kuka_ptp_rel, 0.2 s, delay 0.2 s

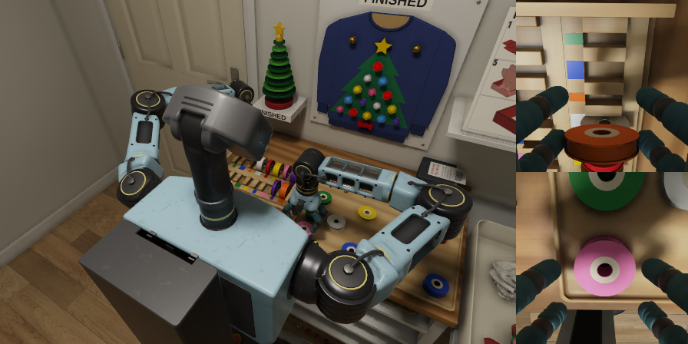R joints 93 31 -95 120 -90 85 -3, 357 -50 68, 0 0 -100, 2 -100 0, 56, tips 19 -36 130, 19 36 131, -19 36 131, -19 -36 131. L joints 110 44 -116 80 -71 80 33, 549 267 106, 0 -4 -100, 100 3 -1, 47, tips 19 32 131, 19 -32 131, -19 -35 131, -19 34 131. Torso joints 636. Base. Camera -216 -259 802, 63 40 -66, 51 -86 -4

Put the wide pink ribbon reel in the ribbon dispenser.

R: PTP_REL {A1 -0.04, A2 0.07, A3 -0.05, A4 0.03, A5 -0.06, A6 -0.04, A7 -0.03}
R: GRIP(56.4)
L: GRIP(47.5)
L: SET_middle({middle_x 0.0, middle_y 3.1, middle_z -0.9})
L: SET_ring({ring_x 0.0, ring_y -2.1, ring_z -1.0})
